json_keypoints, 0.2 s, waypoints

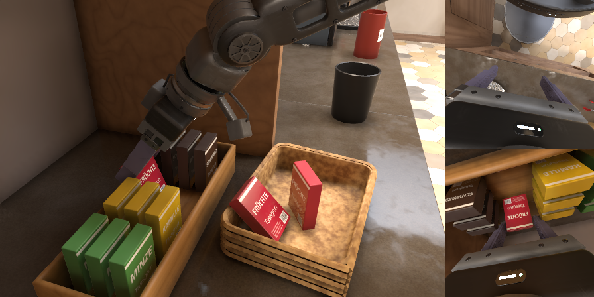R 153 -899 85, 0 -59 -81, 100 0 0, 69. L 390 -30 228, 0 0 -100, 0 100 0, 110. Camera 563 -631 398, -81 -27 -52, -31 95 0
{"right": {"points": [153.0, -829.0, 182.1, 108.5, -899.5, 85.1, 197.3, -899.3, 84.9]}, "left": {"points": [389.9, -30.3, 347.6, 389.8, 34.9, 227.8, 389.8, -95.1, 227.5]}}

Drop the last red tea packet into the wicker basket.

{"right": {"points": [153.4, -829.2, 182.2, 110.4, -899.9, 85.2, 196.2, -899.7, 85.0]}, "left": {"points": [389.8, -30.0, 347.6, 389.8, 35.2, 227.7, 389.8, -94.8, 227.5]}}
